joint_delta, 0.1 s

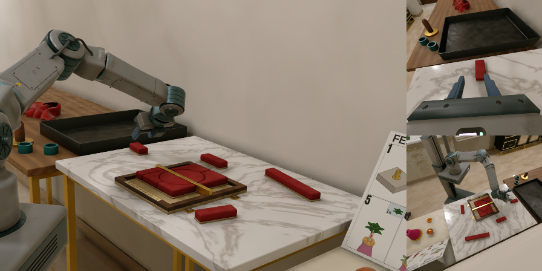R joints -1 70 -50 71 -73 -77 -114, 770 -156 79, 59 50 -63, 64 -77 -1, 45. Torso joints 503. Base. Camera -771 -482 515, 96 8 -27, 10 -99 4

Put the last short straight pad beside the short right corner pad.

R510538514411515545552500 B500500500
